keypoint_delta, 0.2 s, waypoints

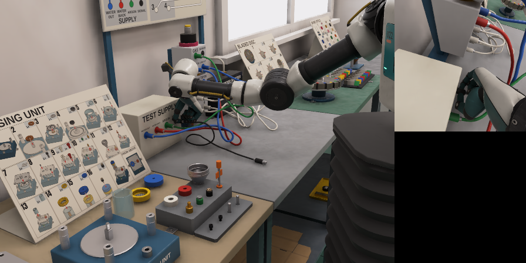R -85 474 1392, -45 89 0, 60 31 74, 1, tips 15 36 106, 19 58 108, 7 45 63, -10 43 56, -22 42 51. Base. Camera 548, -1 34 94, 100 4 0

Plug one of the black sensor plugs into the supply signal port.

R491499502504502506500499498t505522485i505477484m500500500r500499500l500500500 B500500500
